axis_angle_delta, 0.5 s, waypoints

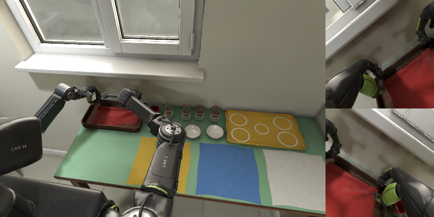R 676 38 86, 15 14 -98, 98 6 16, 23, tips 15 28 124, 23 66 125, 6 66 125, -10 40 66, -21 39 59. L 674 234 84, 15 -9 -98, -98 8 -16, 23, tips 15 -28 124, 24 -66 125, 6 -66 126, -10 -40 65, -22 -39 59. Base. Camera -33 -301 819, 68 16 -71, 18 -98 -5

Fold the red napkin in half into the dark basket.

right position: -7.6 -2.0 6.1; rotation: -0.32 0.93 0.19 6.9; gripper: 2.4; thumb: 0.0 0.0 0.1; index: 0.1 0.1 0.0; middle: 0.0 0.0 0.0; ring: 0.0 0.0 0.0; little: -0.1 0.0 0.0
left position: -7.7 -1.2 6.2; rotation: -0.17 0.99 -0.01 6.7; gripper: 2.4; thumb: 0.0 0.0 0.0; index: 0.0 0.0 0.0; middle: 0.0 0.0 0.0; ring: 0.0 0.0 0.0; little: 0.0 -0.1 -0.1
base: 0.0 0.0 0.0
